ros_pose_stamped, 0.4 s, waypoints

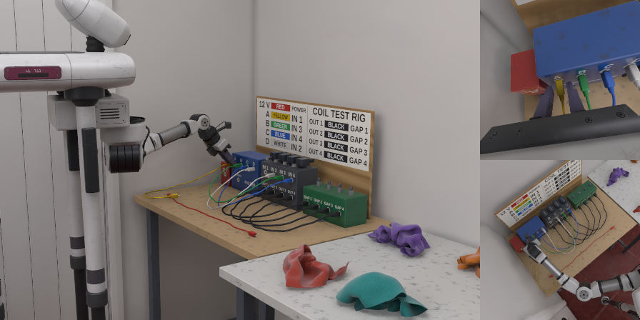R 789 517 120, 63 12 -77, 19 -98 0, 26. Base. Camera -157 -1826 617, 38 90 -19, 92 -39 0
pose: {position: {x: 0.7886, y: 0.5172, z: 0.1203}, orientation: {x: -0.936, y: -0.090, z: -0.340, w: 0.033}}
gripper: {position: 0.0259}
base: {forward: 0.0000, left: 0.0000, turn_left: 0.000}

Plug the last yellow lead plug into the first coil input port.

pose: {position: {x: 0.7786, y: 0.5138, z: 0.1344}, orientation: {x: -0.936, y: -0.090, z: -0.340, w: 0.033}}
base: {forward: 0.0001, left: 0.0000, turn_left: 0.000}
